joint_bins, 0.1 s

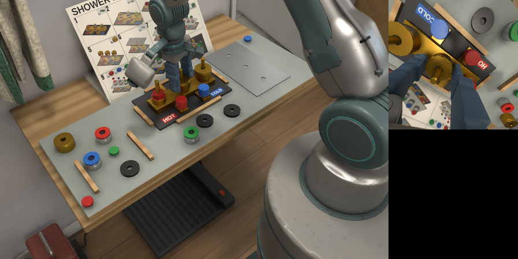R joints -6 40 107 0 33 -18, 562 55 79, 1 0 -100, -41 91 0, 55. Torso joints 185. Camera -152 469 773, 57 -38 -73, -58 -81 -4

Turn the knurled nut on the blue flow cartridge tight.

129 127 131 128 127 83 156 128
